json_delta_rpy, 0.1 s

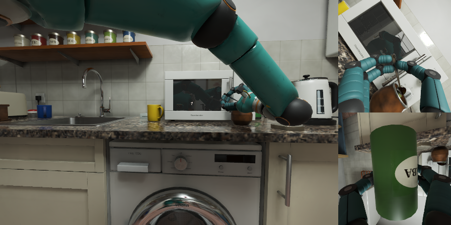R 689 -78 115, 84 42 -34, -45 89 -1, 72, tips 0 -44 145, 12 46 146, -12 44 146. L 691 315 132, 37 89 26, 44 -42 79, 4, tips 0 10 129, 12 -14 130, -12 -7 131. Camera 157 69 84, 65 76 -5, 76 -65 0

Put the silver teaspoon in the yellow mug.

{"right": {"grip": 0.45}, "left": {"position": {"x": -2.1, "y": 0.7, "z": 11.6}, "rotation": {"roll": -0.3, "pitch": 1.1, "yaw": 0.0}, "grip": 0.00}}
